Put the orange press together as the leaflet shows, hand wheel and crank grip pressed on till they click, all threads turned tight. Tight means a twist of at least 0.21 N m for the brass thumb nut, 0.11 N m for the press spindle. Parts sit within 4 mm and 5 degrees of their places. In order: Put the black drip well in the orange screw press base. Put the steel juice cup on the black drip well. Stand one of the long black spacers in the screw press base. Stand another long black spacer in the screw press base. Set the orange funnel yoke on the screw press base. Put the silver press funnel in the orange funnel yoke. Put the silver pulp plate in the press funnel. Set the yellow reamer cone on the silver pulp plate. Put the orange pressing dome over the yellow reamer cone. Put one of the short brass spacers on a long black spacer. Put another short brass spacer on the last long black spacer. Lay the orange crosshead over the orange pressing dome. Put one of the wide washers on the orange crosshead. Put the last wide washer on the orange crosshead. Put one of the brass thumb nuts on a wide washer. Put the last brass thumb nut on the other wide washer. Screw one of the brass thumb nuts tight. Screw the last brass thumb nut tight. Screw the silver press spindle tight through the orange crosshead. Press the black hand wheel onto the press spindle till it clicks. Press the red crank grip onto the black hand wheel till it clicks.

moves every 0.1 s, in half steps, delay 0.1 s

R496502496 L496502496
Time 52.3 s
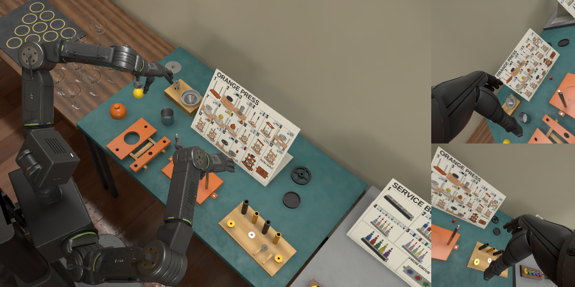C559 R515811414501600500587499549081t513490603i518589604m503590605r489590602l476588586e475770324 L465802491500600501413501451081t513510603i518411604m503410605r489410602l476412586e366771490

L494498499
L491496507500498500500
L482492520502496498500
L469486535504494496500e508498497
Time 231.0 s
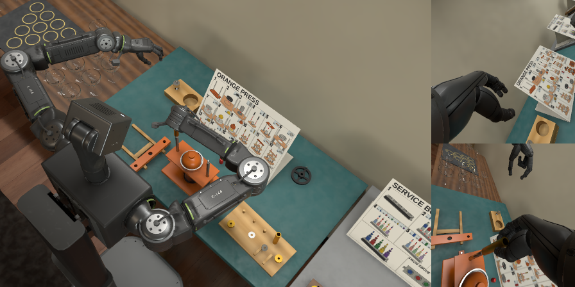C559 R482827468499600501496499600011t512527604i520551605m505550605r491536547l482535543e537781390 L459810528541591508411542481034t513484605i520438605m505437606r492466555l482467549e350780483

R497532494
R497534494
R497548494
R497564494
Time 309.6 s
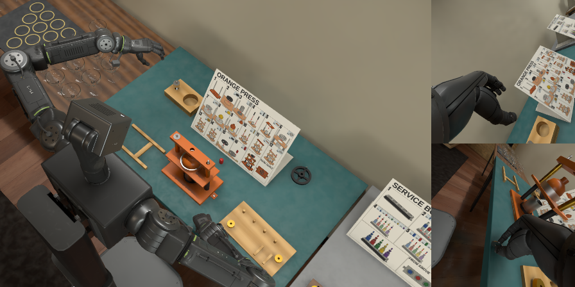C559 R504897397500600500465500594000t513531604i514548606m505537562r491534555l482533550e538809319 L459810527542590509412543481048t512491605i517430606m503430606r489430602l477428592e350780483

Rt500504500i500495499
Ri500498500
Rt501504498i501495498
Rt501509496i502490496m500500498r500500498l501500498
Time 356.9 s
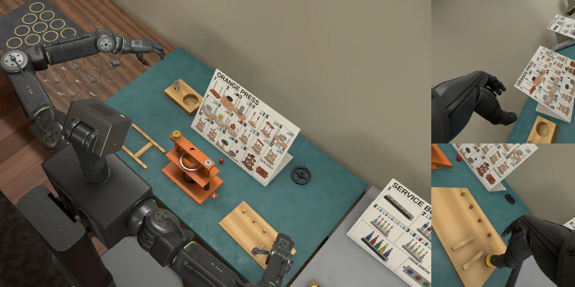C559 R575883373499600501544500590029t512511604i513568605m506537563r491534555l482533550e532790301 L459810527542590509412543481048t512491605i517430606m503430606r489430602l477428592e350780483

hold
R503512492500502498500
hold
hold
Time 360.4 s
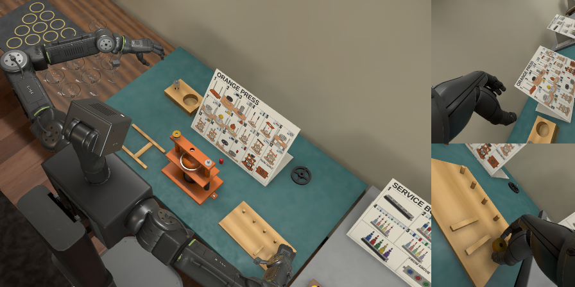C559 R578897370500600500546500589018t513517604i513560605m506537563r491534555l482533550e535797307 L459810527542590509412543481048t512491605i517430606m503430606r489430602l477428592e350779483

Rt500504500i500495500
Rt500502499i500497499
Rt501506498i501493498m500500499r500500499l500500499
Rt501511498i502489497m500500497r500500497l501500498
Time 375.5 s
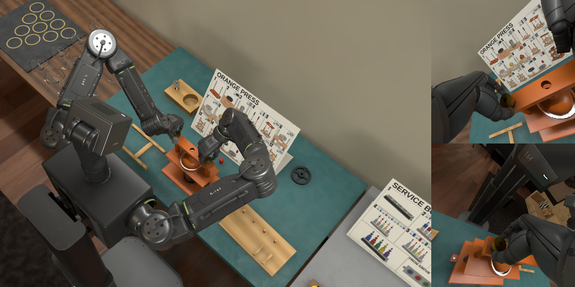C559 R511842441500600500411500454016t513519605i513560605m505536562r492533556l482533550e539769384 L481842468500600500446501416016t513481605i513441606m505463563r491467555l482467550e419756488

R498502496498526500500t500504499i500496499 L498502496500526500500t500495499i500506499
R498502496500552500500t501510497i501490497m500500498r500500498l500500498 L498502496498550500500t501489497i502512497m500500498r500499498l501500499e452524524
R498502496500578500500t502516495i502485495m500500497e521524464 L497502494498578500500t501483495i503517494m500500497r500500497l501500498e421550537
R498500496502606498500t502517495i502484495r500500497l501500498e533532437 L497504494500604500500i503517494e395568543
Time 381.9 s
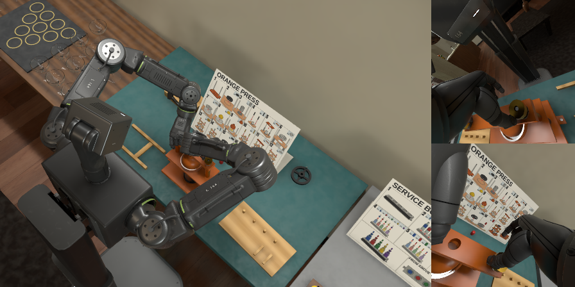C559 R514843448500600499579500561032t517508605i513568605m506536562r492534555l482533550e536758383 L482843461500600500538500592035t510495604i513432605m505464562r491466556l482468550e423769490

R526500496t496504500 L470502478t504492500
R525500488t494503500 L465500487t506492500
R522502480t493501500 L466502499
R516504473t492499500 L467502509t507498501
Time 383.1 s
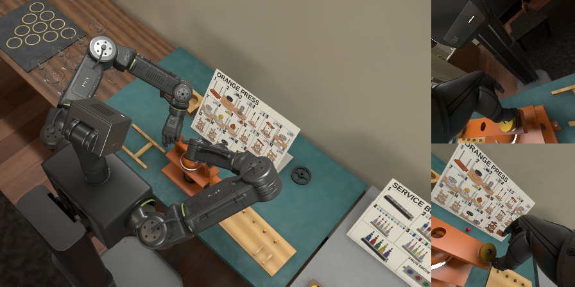C559 R518843442500600500579500561032t508508604i513568605m506536562r492534555l482533550e538758376 L476843463500600500538500592027t519487604i513432605m505464562r491466556l482468550e417769492

R471504513t504501500 L530502495t493506500
R476504520t505503500 L525500486t493502500
R484502525t504505500 L518502478t494498500
R494502529t505506500 L512502473t496496500
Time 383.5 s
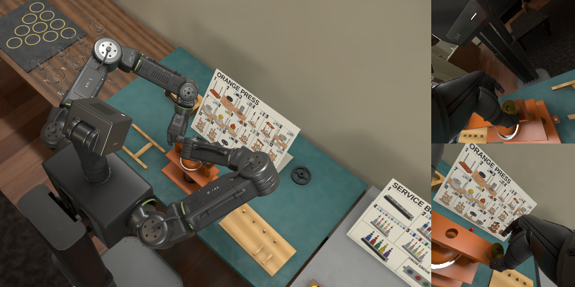C559 R514843444500600499579500561035t510505604i513568605m506536562r492534555l482533550e537758380 L480843464500600500538500592037t513497604i513432605m505464562r491466556l482468550e421770491

R504502528t505507500 L503502470t498495500e539514487
R514502525t504509500 L497502468t500495500
R521502516t502510500 L487502469t502494500
R527502508t499509500 L480502474t504494500
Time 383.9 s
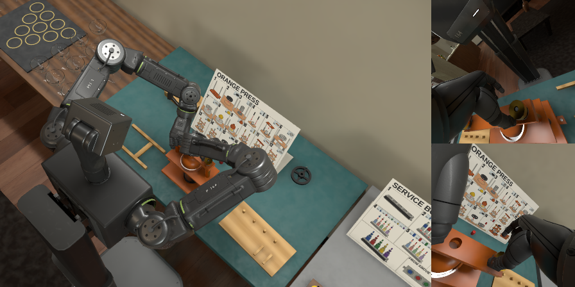C559 R514843448500600499579500561034t516506604i513568605m506536562r492534555l482533550e536758383 L482843460500600500538500592035t508495604i513432605m505464562r491466556l482468550e423770490

R528502496t498505500 L472500480t504495500
R527500488t496503500 L467500489t505495500
R520500478t495500500e511506483 L466502497t506496500
R514502473t495498500 L464502507t507498501
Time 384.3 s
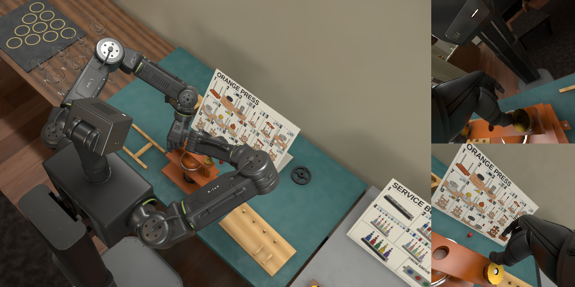C559 R519843449500600499579500561024t517516604i513568605m506536562r492534555l482533550e537759381 L480843457501600500539500592029t508490604i513432605m505464562r491466556l482468550e422769491

R505502469t494496500 L471502519t508501501
R497502468t494493500 L478502526t508503501e502514502
R489504467t495491501 L489504531t506506501
R479504470t497490501 L497504532t504508500
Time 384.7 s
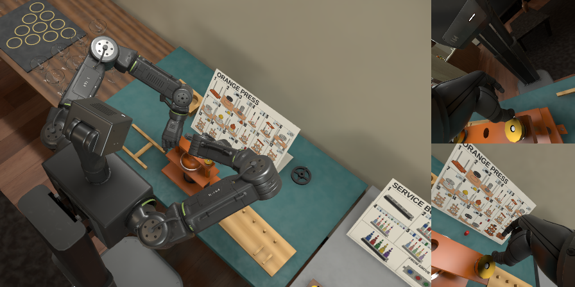C559 R521843446500600500579500561022t513518604i513568605m506536562r492534555l482533550e538758377 L475843459500600500539500592023t514484604i513432605m505464562r491466556l482468550e418769492

R472504476t499489500 L507504530t501509500
R467504485t501490500 L516502525t498510500
R466504497t503492500 L523502516t495509500
R468504505t503496500 L529502508t494507500
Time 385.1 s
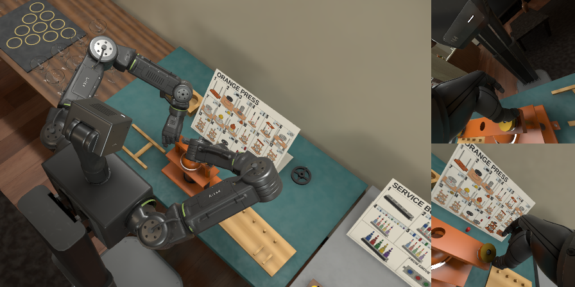C559 R518843442500600500579500561032t508508604i513568605m506536562r492534555l482533550e539758376 L476843463500600500538500592028t519489604i513432605m505464562r491466556l482468550e417769492

R471504513t504499500 L528502496t494503500
R476502520t504502500 L525500486t494500500
R484502523t503503500 L518500476t495498500
R494502527t503505500 L512500471t497497500
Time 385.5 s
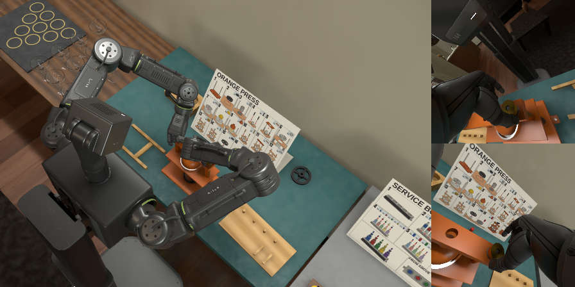C559 R514843444500600499579500561036t511503604i513568605m506536562r492534555l482533550e537758380 L480843464500600500538500592036t513497604i513432605m505464562r491466556l482468550e421770491

R504502526t502506500e494512521 L503502470t498495500e539514487
R514502523t501507500e497510514 L497502468t500494500
R521502516t500509500e503514506 L487502469t501493500
R527502508t499510500e512524495 L480502474t503493500
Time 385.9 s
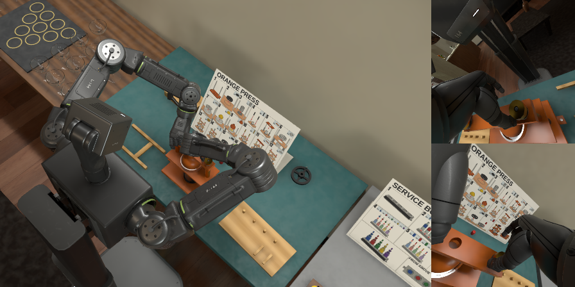C559 R514843448500600499579500561036t515504604i513568605m506536562r492534555l482533550e536758383 L482843460500600500538500592035t509495604i513432605m505464562r491466556l482468550e423770490

R528502498t497510500e517526487 L472502480t504495500
R527502488 L469502489t506495500
R522502478t494505500 L466502497t507496500
R518502470t493501500 L466502507t508498501
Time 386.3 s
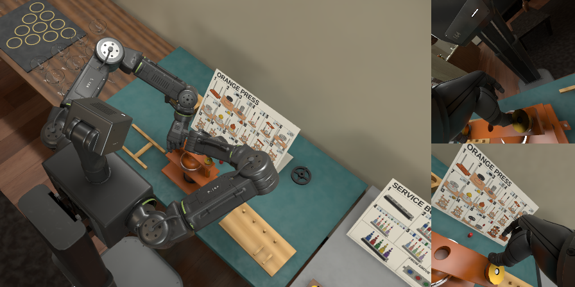C559 R518843450500600499579500561026t518514604i513568605m506536562r492534555l482533550e537760381 L479843457500600500539500592029t508489604i513432605m505464562r491466556l482468550e422768491

R510502473t492498500 L473502510t508501501
Rt493495500 Lt507504501
Rt495493500 Lt505506501
Rt498494500 L494502504t503507500
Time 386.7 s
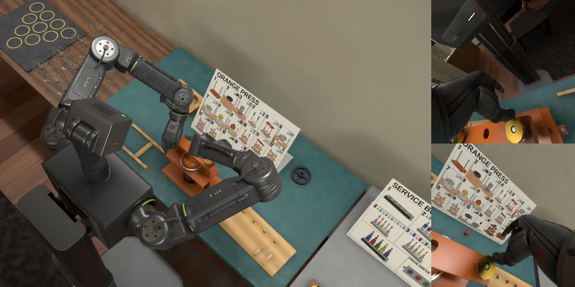C559 R521843446500600500579500561024t510516604i513568605m506536562r492534555l482533550e539760377 L475843458500600500538500592024t514485604i513432605m505464562r491466556l482468550e418768492

Rt500494500 Lt501507500
Rt502494500 Lt499506500
Lt497506500
R493502491t503494501 L496502504t496507500
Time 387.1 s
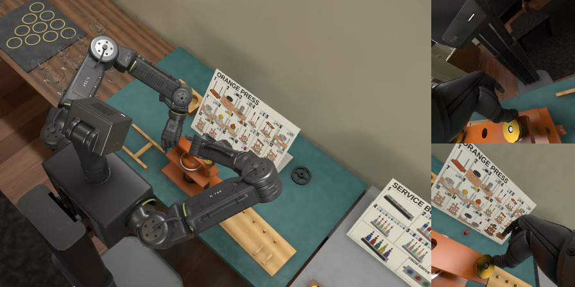C559 R521843446500600500579500561027t509513604i513568605m506536562r492534555l482533550e540760376 L475843459500600500538500592028t518488605i513432605m505464562r491466556l482468550e418768492

R490502481t504494501 L493502515t495507500
R484502475t504493501 L496502524t494507500
R478502474t504491500 L501502530t494509500
R470504478t504491500 L511502529
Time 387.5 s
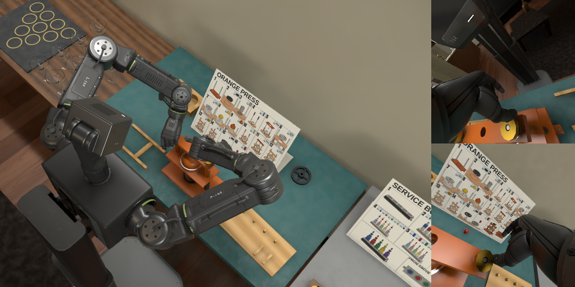C559 R520843444500600500579500561026t510513605i513568605m506536562r492534555l482533550e540760375 L474843461500600500538500592026t516486605i513432605m505464562r491466556l482468550e417769492

R467504487t505491500 L518502525t493511499
R464504497t506493500 L525502516t492509499
R466504505500500500500 L529502506t492506499e557518483
R469502513t506500500 L528500496t492502499e557520483
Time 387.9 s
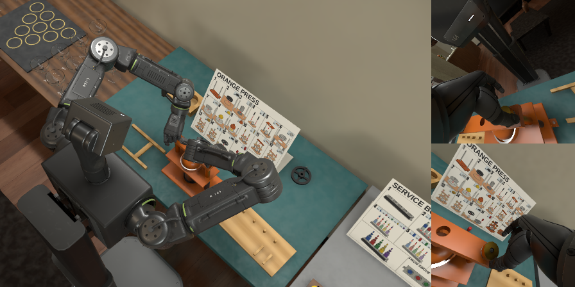C559 R516843442500600500579500561036t512503605i513568605m506536562r492534555l482533550e540760376 L477844465500600500538500593037t513497604i513432605m505464562r491466556l482468550e418770492

R476502520t503503500 L525500486t496498499e557516481
R484500523t501504500 L520500478t502494500
R494502527t500505500 L514502473t505493501
R504502526t498505500e494512521 L505502469
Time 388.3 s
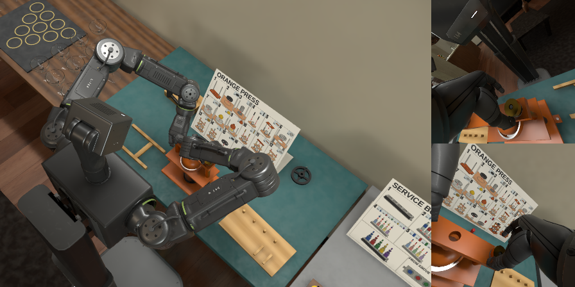C559 R513843446500600500579500561035t516505605i513568605m506536562r492534555l482533550e538761381 L482844463500600500538500592035t509495604i513432605m505464562r491466556l482468550e422770491

R512502523t498506500e497512514 L495502466t503495500
R519502514t497507500e501510506 L485502467t502493500
R525502506t496506500 L477502470t503491500
R528502496 L470500478t504490500
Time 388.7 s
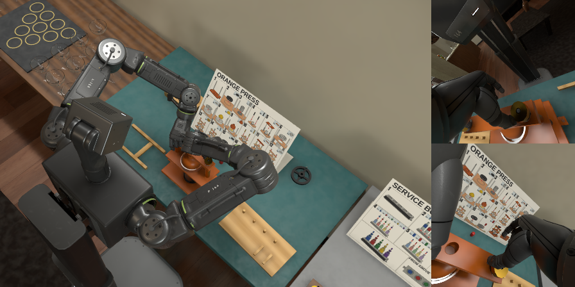C559 R515844450500600500579500561032t516508605i513568605m506536562r492534555l482533550e537760382 L482844459500600500538500592035t509495604i513432605m505464562r491466556l482468550e424769490

R527502488t494505499 L467500487t507490500
R524502478t492504499 L466502499
R518502470t490501499 L467502509t508498501
R507502467t491498500 L471504519t507501501
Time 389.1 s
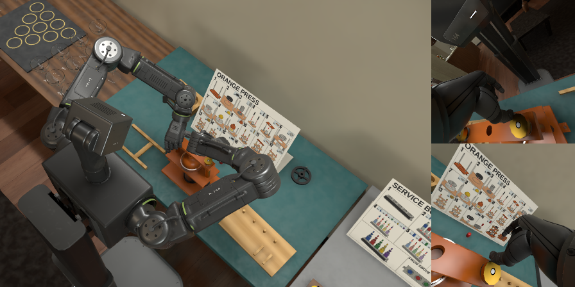C559 R520843449500600500579500561023t516516604i513568605m506536562r492534555l482533550e538760379 L478843457501600500539500592023t511483604i513432605m505464562r491466556l482468550e421768491

R497504464t493495500 L478502524t506504501
R487504467t495493500 L488502529t503506501
R479504470t498491500 L496502528t500506500
R474502478t501494501 L508502525t498507500e532520493
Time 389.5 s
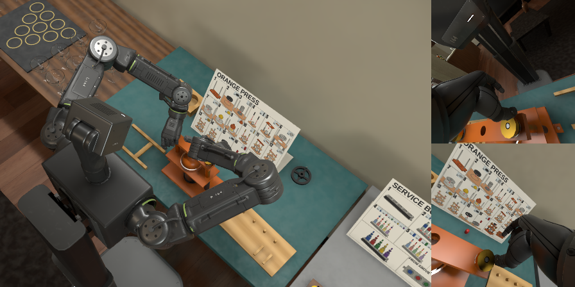C559 R520843444500600500579500561027t507513604i513568605m506536562r492534555l482533550e540761375 L475844461500600500538500592023t518484605i513432605m505464562r491466556l482468550e417769492

R471504486t503495501 L516504523t497509500e539522491
R470502497t504498501e490506529 L523502514t496506500e547520486
R468502505t505500500e487506535 L527502506t494506500
R471502513t505502500 L528502494t493504500
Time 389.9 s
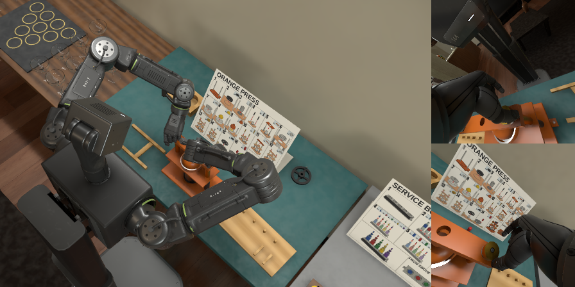C559 R516844442500600500579500561032t508507604i513568605m506536562r492534555l482533550e540761376 L477844465500600500538500592030t518491605i513432605m505464562r491466556l482468550e418769492

R476502520t506503500 L527502486t492502500
R486502525t505504500 L522502476t492499500
R494502529t506506500 L516502471t493496500
R504502528t505507500 L505500467t497495500
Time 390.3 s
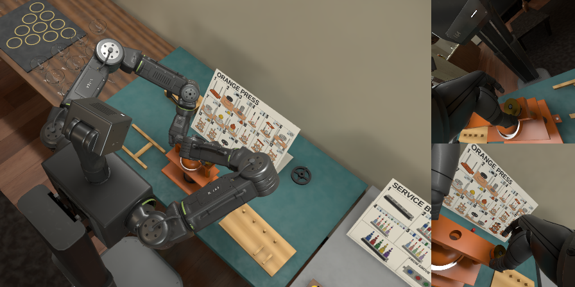C559 R513844445500600500579500561035t512504604i513568605m506536562r492534555l482533550e538760381 L482844463500600500538500592036t511496605i513432605m505464562r491466556l482468550e422770491

R514502525t503509500 L495502466t499494500
R521502516t501510500 L485502471t501495500
R527502510t499510500 L480502474t503495500
R528502498t497507500 L472500480t505495500e506510499
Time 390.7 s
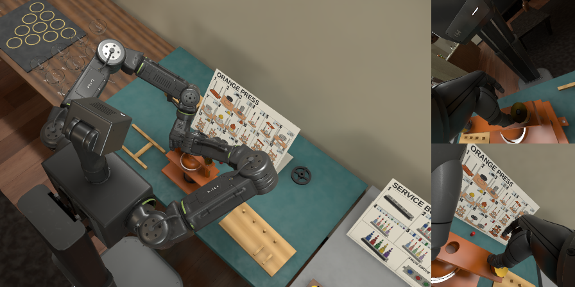C559 R515844449500600500579500561028t518511604i513568605m506536562r492534555l482533550e537761382 L481844459500600500538500592031t507491604i513432605m505464562r491466556l482468550e423770490

R527502488t496503500 L469500487t505497500e502506500
R522502478t495501500 L466502499t506498500
R516502473t494499500e509510485 L467502509t507500500
R507502467t493496500e509506485 L471502519t508502500
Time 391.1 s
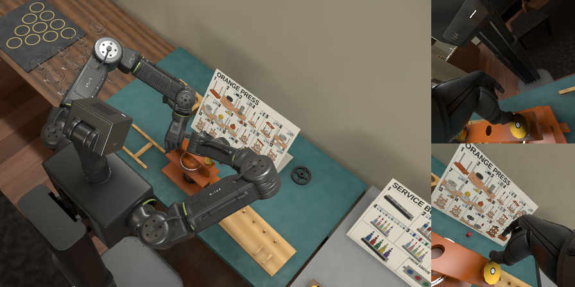C559 R520844448500600500579500561023t517517604i513568605m506536562r492534555l482533550e539761379 L478844457500600500539500592025t508486604i513432605m505464562r491466556l482468550e421768491

R499504466t493494500e507506489 L478502524t508504501
R489504467t494492500 L488504529t506507501
R481504469t496490500 L499504532t504509501
R472504478t498489501 L509504529t501509500
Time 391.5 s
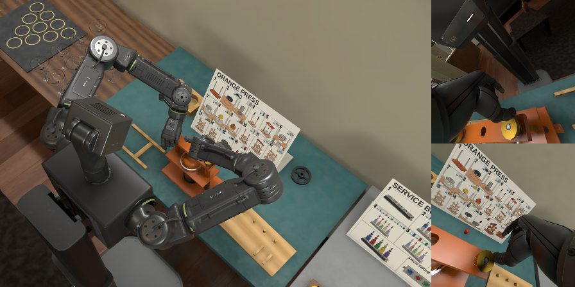C559 R520844444500600500579500561022t510517604i513568605m506536562r492534555l482533550e540760376 L475844461500600500538500592024t517484604i513432605m505464562r491466556l482468550e417768492

R467504485t501489501 L516502525t498510500
R466504497t502492500 L523502516t495509500
R468502505t503496500 L527502508t494507500
R471502513t504499500 L528502496t494503500
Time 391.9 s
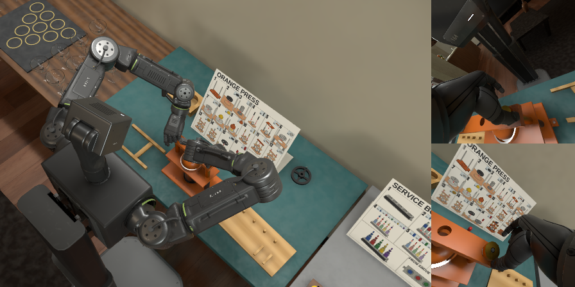C559 R516844442500600500579500561035t509505604i513568605m506536562r492534555l482533550e540761377 L477844465500600500538500592034t517494604i513432605m505464562r491466556l482468550e418769492

R475502518t504502500 L525502486t495500500
R484502523t504504500 L520500476t497497500
R494502527t503506500 L514502471t499494500
R504502526t502506500e492510521 L503502470t500493500e537514487
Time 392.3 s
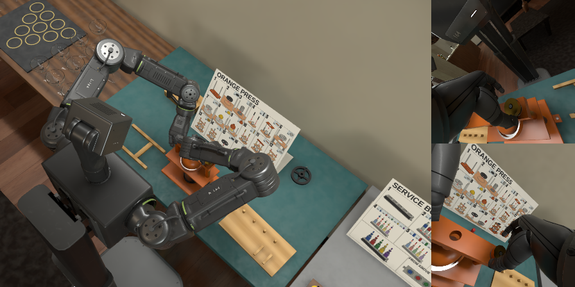C559 R513844446500600500579500561035t513504604i513568605m506536562r492534555l482533550e538761381 L482844463500600500538500592036t512496604i513432605m505464562r491466556l482468550e422770491

R514502523t501507500 L495502468t501493500
R521502516t501509500 L485502469t502492500
R527502508t499510500 L478500472t503491500
R528502498t497510500 L470500478t504491500
